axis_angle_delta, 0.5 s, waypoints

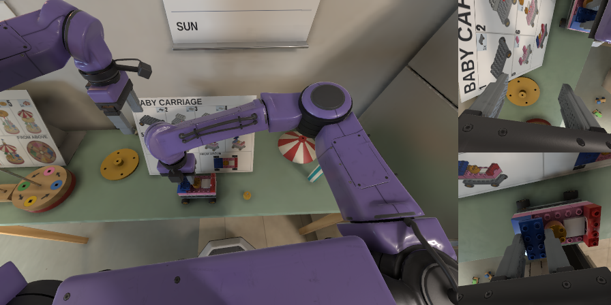R 364 106 115, 0 0 -100, -10 -100 0, 31. L 489 221 281, 0 0 -100, -100 10 0, 76. Base. Camera 120 -8 617, 55 -7 -83, -12 -99 0

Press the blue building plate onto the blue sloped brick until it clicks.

right position: -0.2 0.0 -0.3; gripper: 1.9
left position: 0.0 0.0 0.0
base: 0.0 0.0 0.0
